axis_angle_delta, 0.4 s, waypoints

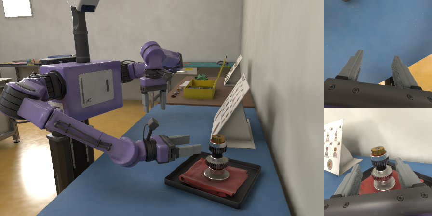R 678 -122 140, 60 80 -4, 80 -60 0, 70. L 450 1 197, 0 1 -100, -49 -87 -1, 62. Base. Camera 1025 -782 466, -55 79 -27, 83 56 -2

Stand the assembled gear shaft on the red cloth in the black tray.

right position: -0.8 -1.1 1.9; rotation: -0.06 0.01 1.00 0.3
left position: 0.0 0.0 0.0
base: 0.0 0.0 0.0
